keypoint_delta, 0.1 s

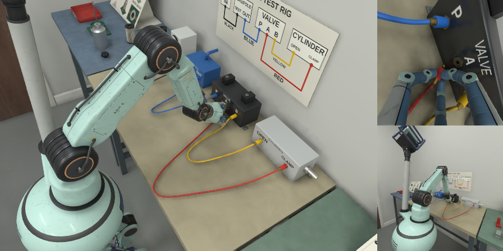R 166 907 924, 49 65 57, 87 -35 -35, 11, tips 0 -15 145, 8 5 142, -12 9 145. Base. Camera 924, 2 73 68, 100 -2 0

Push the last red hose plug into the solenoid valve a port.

R501502501508494498489502506t500505498i498499499m506494496 B500500500
